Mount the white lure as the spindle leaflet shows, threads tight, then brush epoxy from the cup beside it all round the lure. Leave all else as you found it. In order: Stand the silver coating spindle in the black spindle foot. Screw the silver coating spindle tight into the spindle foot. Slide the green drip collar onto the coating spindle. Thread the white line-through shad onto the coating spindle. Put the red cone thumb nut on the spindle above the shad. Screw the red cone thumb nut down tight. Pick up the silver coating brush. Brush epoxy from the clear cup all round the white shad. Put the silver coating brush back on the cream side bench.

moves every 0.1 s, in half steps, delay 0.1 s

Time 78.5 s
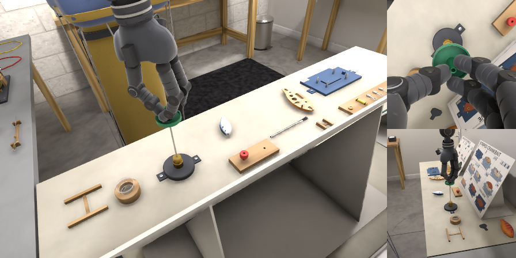C542 R477572347507600500593494463000t500489676i515512678m485504676e377442321

R501506502
R501504504
hold
hold
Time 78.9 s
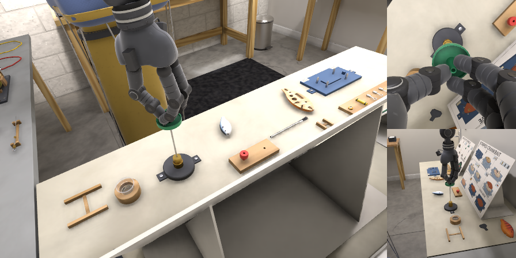C542 R478574347507600500593494463000t500489676i515512678m485504676e377443321

hold
R501520502
R501544502
R499560502
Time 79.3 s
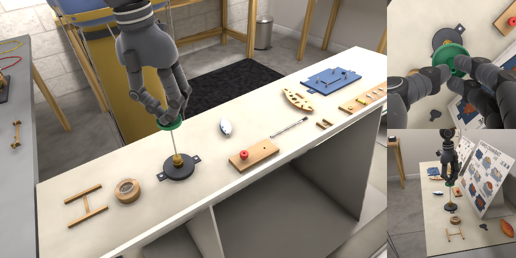C542 R478575347507600500593494463000t500489676i515512678m485504676e377445321

R501564502
R501568504
R501566504t500505498i500491496e509550495
R501558502e510540497
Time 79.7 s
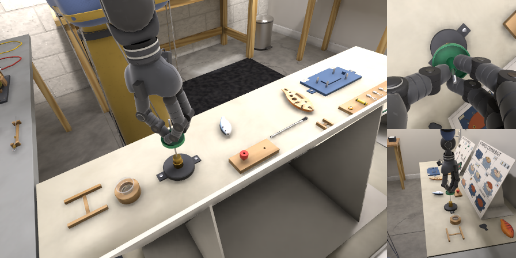C542 R477590347507600501593494463000t500489676i515512678m485504676e380455319

R499548502e503534497
R501532502
R501524502
R501510502
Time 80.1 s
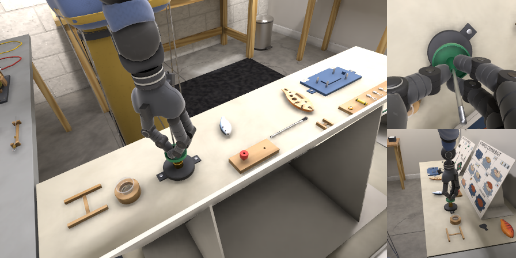C542 R477601347507600501593494463000t500488676i515512678m485504676e382462318

hold
hold
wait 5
R501496502t500502499i500495498
Rt500499500i500499500
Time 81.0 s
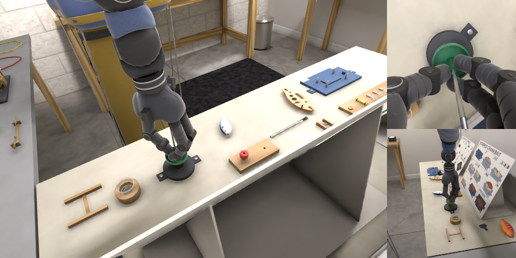C542 R477602347507600500593494463000t500488676i515512678m485504676e382463318

Rt500499500i500501500m500502500
Rt500498500i500503500m500504500
Rt500497500i500504500m500505501
Rt500492500i500508500m500511501
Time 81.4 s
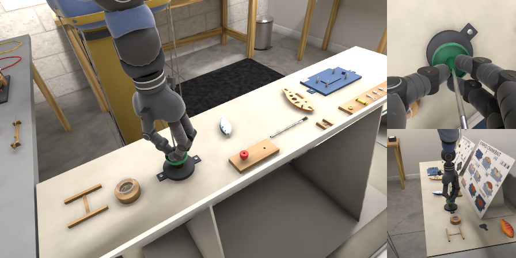C542 R477602347507600500593494463001t500486676i515514678m485506676e382463318

Rt500484500i500515499m500519501
Rt500478500i500521499m500524501
Rt500474500i500525500m500529501
Rt500482500m500522501
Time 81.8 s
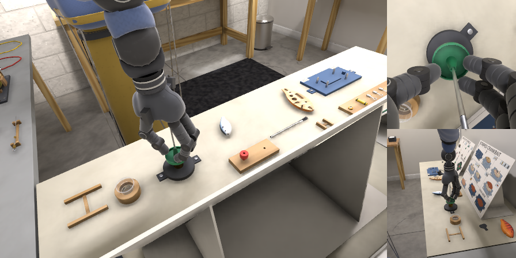C542 R477602347507600500593494463025t500475676i515524678m485520677e382463318

hold
R501498502
Ri500501500
hold
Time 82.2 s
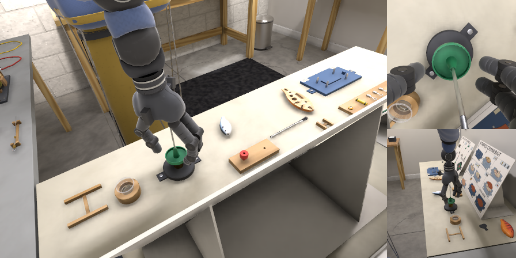C542 R477602347507600500593494463069t500453676i515545678m485545678e382463318

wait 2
R502484506
R503462512
R512448528
R524452556501498502500e530472504
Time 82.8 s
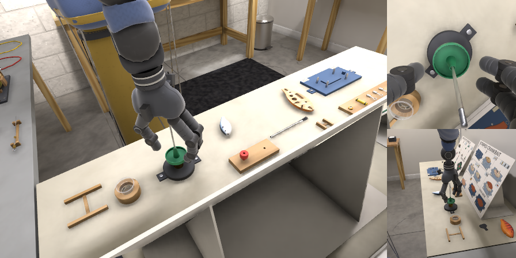C542 R478599348507600500593494463070t500453676i515545678m485545678e381461318

R531460566501478502500e548470507
R537468556499446502500e555470510
R535478542499420502500e548474509
R533482530501408502500e551472513
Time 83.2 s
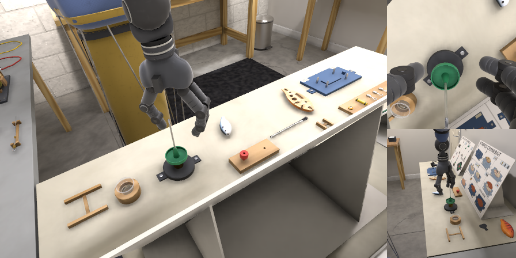C542 R483591359506600501598494481070t500453676i515545678m485545678e390454320

R530486527501406502500e549472513
R532490524499406502500e554476514
R532494526499402502500e559476517
R533496528499404502500e559476519
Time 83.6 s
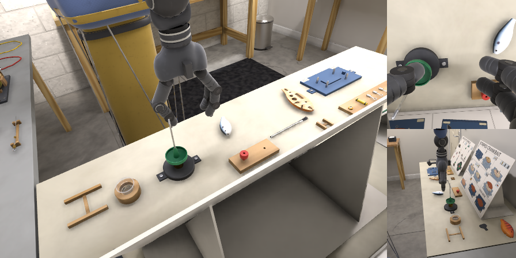C542 R489588364503600504592495540070t500453676i515545678m485545678e402448323

R534500526498404501500e560478521
R532502524498404501500e560482522
R532504524498404501500e558480523
R530510527498404501500e559482525
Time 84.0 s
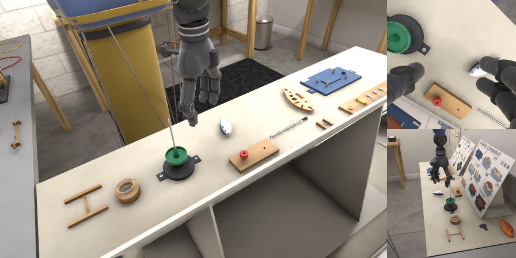C542 R497588369499600503535497594070t500453676i515545678m485545678e416442328

R530512525498406499500e557484525
R530512525498404499500e555486526
R527514523499404498500e551490525
R525518524500406500500e551490527
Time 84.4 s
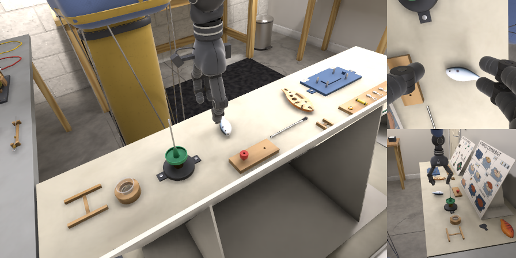C542 R503591374498600501464498593070t500453676i515545678m485545678e429438334

R525520522499406498500e549490528
R526520520499404498500e547492528
R524520520499406498500e530518510
R522522519499410498500e518532499
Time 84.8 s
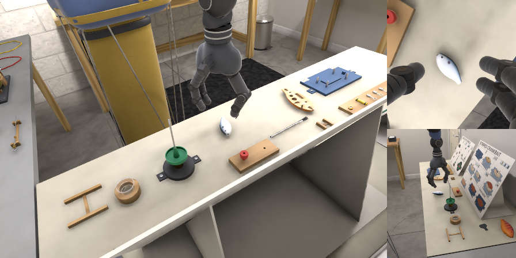C542 R508596378498600500412499548070t500453676i515545678m485545678e440435340

R516520514499424498500
R514514513499444498500
R509508510500466500500
R504502505500486500500
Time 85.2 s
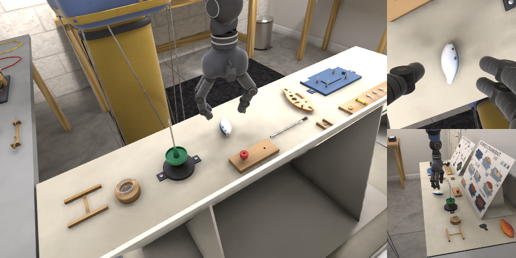C542 R512600381500600499400500498070t500453676i515545678m485545678e445438342

R501498504
hold
hold
R502516506500502500500t500505500i500495500m500495500
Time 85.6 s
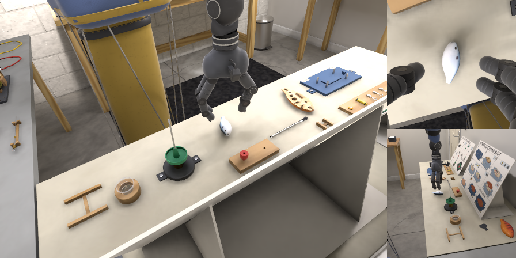C542 R513601382500600499401500487070t500453676i515545678m485545678e446438342

R503536510e500552484
R501546510502504499500t500505500i500495500m500495500e490576474
R500542506t500505500i500495500m500495500e492566479
R499536502t500505500i500495500m500495500e496552487
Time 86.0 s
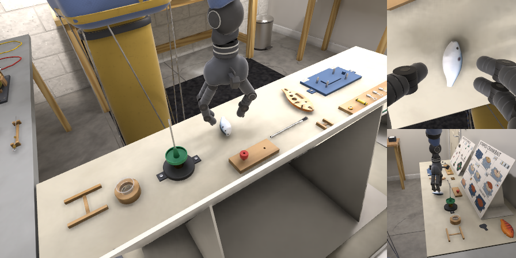C542 R513606383500600500401500488062t500457676i515542678m485542678e445447339

R499528504t500501500i500499500m500499500e492548486
R499526504t500504499i500497499m500497499e492546488
R501522504t500502500i500498500m500498500e493544490
R501514504t500503500i500497500e493532491
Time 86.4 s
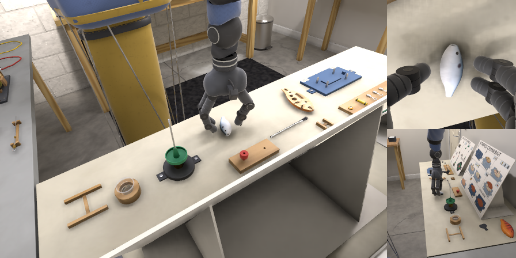C542 R513614383500600501401500490054t500461676i515538678m485538678e444457337

Rt500505500i500496500m500496500
R501498502t500499500i500499500m500499500
Rt500498500i500501500
Rt500503500i500496500m500497500
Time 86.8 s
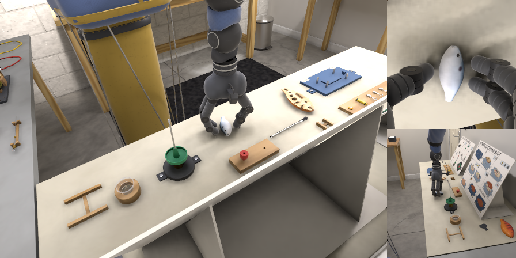C542 R513617383500600500401500490046t500466676i515534678m485534678e444461336

Rt500511500i500488500m500489500
Rt500511500m500489500
Rt500511500i500488500m500489500
Rt500501500i500499500m500499500
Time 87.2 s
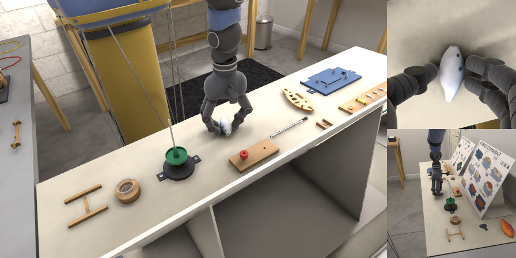C542 R513616383500600500401500490031t500473676i515526678m485526678e444460336

Rt500505498i500497498m500498499
Rt500509496i500493497m500494497
Rt500511496i500492497m500492497
R501494502i500491498m500492498
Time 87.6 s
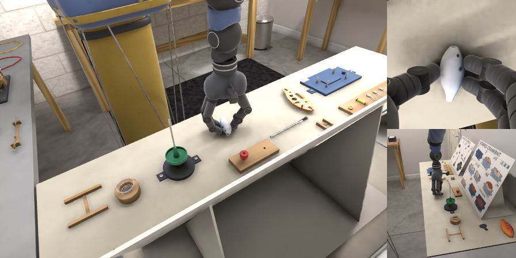C542 R513616383500600500401500490027t500474676i515524678m485525678e444460336

R501478502t500510497
R499462502498506501500
R496454499498526501500i500491497
R490454493496548501500
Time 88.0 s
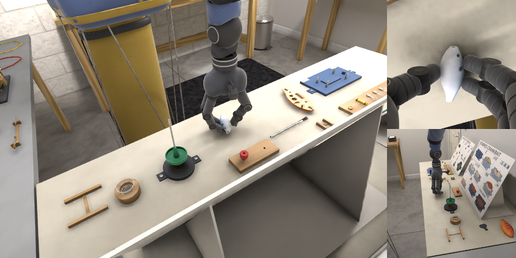C542 R512613383500600500400500491026t500475676i515523678m485524678e443458336

R484460486494572502500e473494487
R481466485494588502500e476498488
R481468485493594504500e480504489
R483466484493596506500e483506490
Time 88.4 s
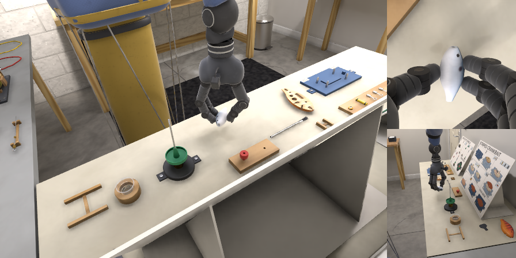C542 R509604380499600497408500540026t500475676i515523678m485524678e437455333

R483466484495596505500e483504492
R481466485496596507500
R483464484496596509500
R482464482498596509500
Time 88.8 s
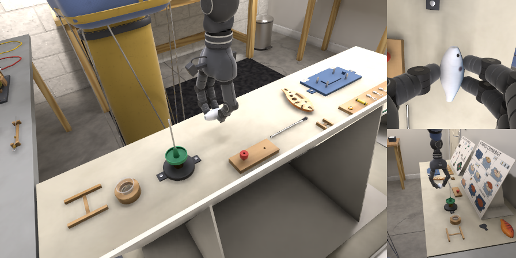C542 R506598376493600496449500586026t500475676i515523678m485524678e432456331

R482464482500596508500e470496490
R482466482500596508500e474470495
R483464484502596508500e459480489
R483462484504596507500e440506478
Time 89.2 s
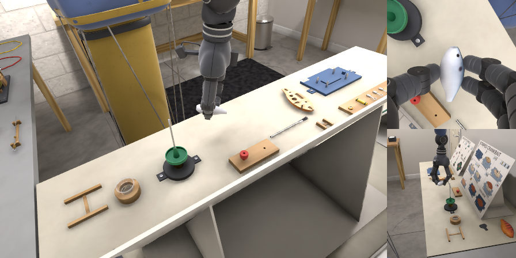C542 R501590372487599504526500596026t500475676i515523678m485524678e426454329

R481466483506596507500e425528471
R478466481506596507500e415530470
R478466481508596506500e407530472
R479466483509594504500e397530475
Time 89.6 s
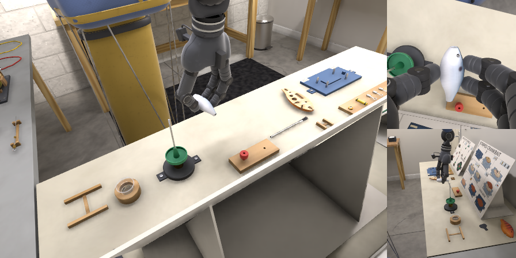C542 R497583368489598517583500555026t500475676i515523678m485524678e410457323

R481468485513586503500e394534478
R482472486515576500500
R483474484520570498500e388560486
R481476485531568493500
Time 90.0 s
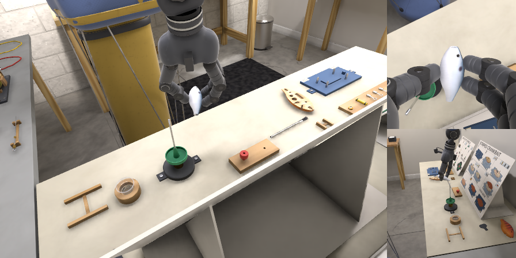C542 R493576364502596528600499495026t500475676i515523678m485524678e389463319

R478478481540566487500
R474478482540560480500
R477482484535554476500
R480484487532552474500e342578536
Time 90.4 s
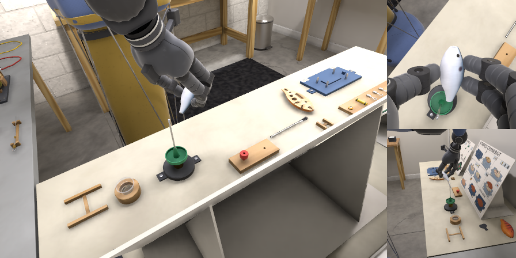C542 R489571360527585545586500449026t500475676i515523678m485524678e358479319

R480486489531552470500e337574550
R478486489528554465500e335572563
R476488488525552464500
R476488488522548461500
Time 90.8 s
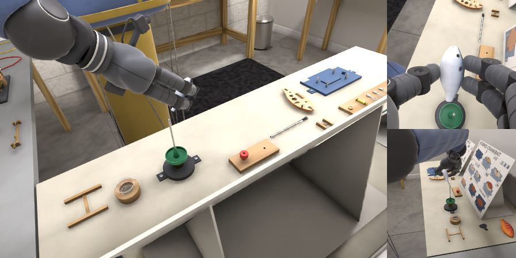C542 R485567357560567545560500420026t500475676i515523678m485524678e325494328

R478494489518544460500
R481496491515544458500
R483498490511540457500
R481502493508536456500
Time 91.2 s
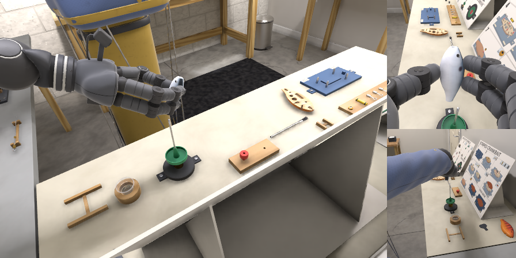C542 R482565354584545531534500406026t500475676i515523678m485524678e300506343

R483504492506534455500e451550553
R483506492505532457500
R488506493501528460500
R491506496500522471500
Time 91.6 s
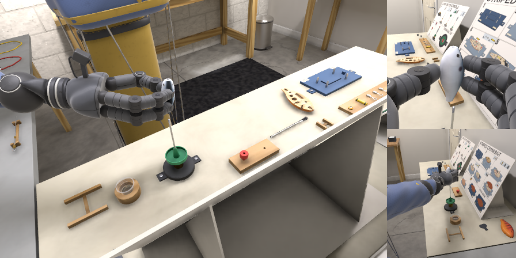C542 R478564350599513507507501400026t500475676i515523678m485524678e290515354

R496502501498512484500
hold
hold
hold
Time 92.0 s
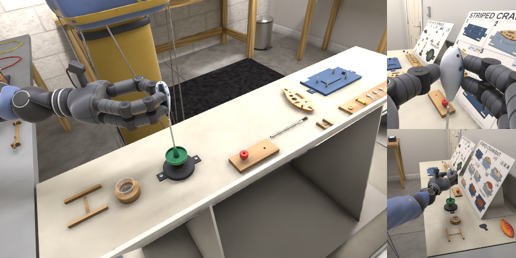C542 R476565349600500497497500400026t500475676i515523678m485524678e289522357

hold
R501498504
R502498506
hold
hold
